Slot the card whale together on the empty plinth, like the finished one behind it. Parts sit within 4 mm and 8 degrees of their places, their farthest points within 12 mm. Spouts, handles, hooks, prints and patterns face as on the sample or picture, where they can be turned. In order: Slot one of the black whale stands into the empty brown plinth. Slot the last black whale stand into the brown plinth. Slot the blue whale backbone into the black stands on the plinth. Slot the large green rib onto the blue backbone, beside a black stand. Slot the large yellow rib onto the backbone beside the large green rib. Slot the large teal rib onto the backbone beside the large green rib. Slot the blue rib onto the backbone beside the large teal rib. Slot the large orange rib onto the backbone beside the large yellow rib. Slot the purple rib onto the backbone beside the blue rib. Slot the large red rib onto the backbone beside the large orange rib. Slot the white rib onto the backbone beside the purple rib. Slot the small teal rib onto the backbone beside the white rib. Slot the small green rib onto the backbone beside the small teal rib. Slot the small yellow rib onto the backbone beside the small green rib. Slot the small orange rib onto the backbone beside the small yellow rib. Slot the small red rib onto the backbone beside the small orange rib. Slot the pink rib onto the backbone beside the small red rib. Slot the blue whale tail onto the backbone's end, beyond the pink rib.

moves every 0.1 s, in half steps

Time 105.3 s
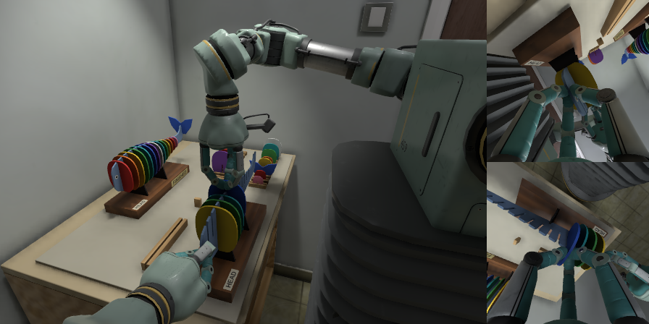C526 R496571372502600501471502404000t500491646i505505645m495505645e521507437 L488591342528536589405501530000t500512645i505498645m495498645e510555232

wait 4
R503500502t500518490i481487486m519487485
R503498502t500506497i493495496m507495496
Rt500499500i501500500m499500500
R503494502t500498500i502501500m498501500
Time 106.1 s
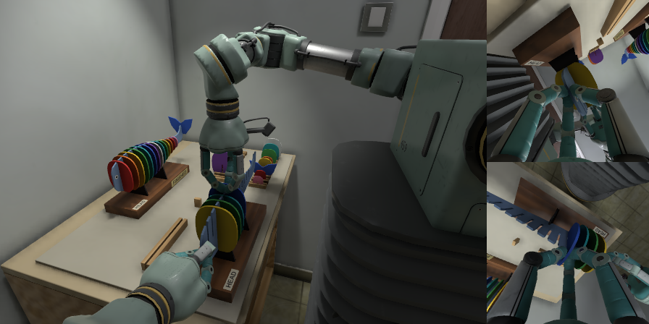C526 R496572372502600501471502404002t500490647i506506646m494506646e521508437 L488591342528536589405501530000t500512645i505498645m495498645e510555232

R503488499t500497499i503501499m498501499
R502478497499500502500t500496499i503501499m497501499
R500472490498500503500t500492500i509503500m491503500e497494491
R498470484i509503501m491503501
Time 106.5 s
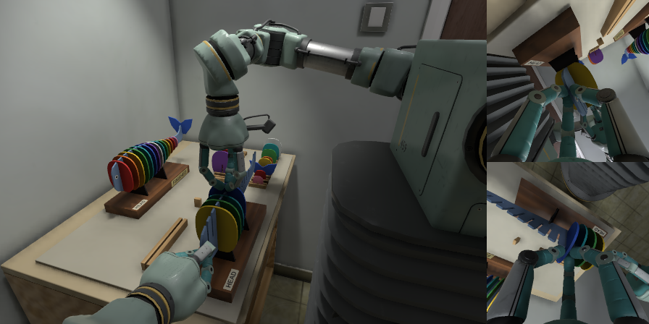C526 R496570372502600501471502404011t500485646i510508645m490508645e521506436 L488591342528536589405501530000t500512645i505498645m495498645e510554232

R496478481498500503500
R496488481i503501501
R497502486i501500501
R498514492m499500500
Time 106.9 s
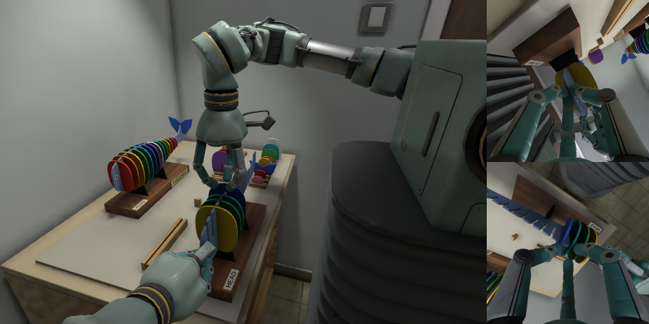C526 R495568369501600500471501404023t500481647i517510646m483510646e520506434 L488591342528536589405501530000t500512645i505498645m495498645e510554232

R501524498
R503528499499500502500
R502528501
R503524499t500499501
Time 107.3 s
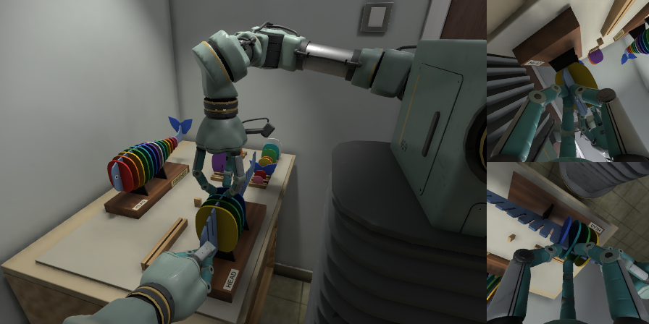C526 R495571368500600500471500404023t500481646i517510647m483510646e519509434 L488591342528536589405501530000t500512645i505498645m495498645e510554232

R502516501
R503504502
R503482502
R503456502
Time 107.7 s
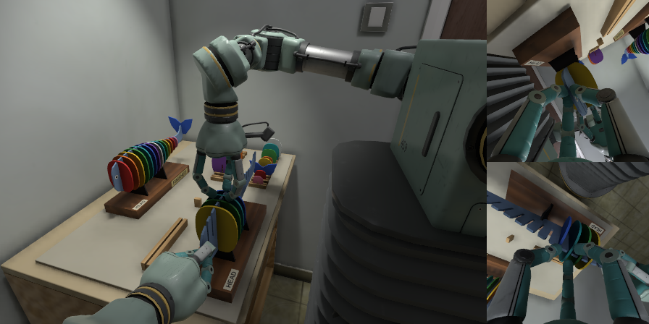C526 R495573368500600500471500404023t500481647i517510647m483510646e519509434 L488591342528536589405501530000t500512645i505498645m495498645e510555232

R502426511t500499500
R503408524
R502412554
R502430583e541468561
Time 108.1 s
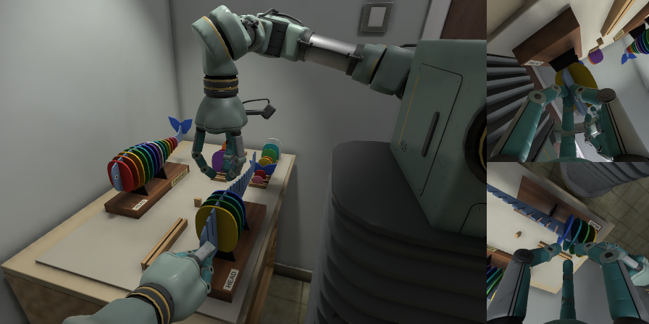C526 R495561371500600500471500404024t500480647i517510647m483510646e522500436 L488591341528536589405501530000t500512645i505498645m495498645e510554232

R500460614
R500484633
R500504643
R501518645
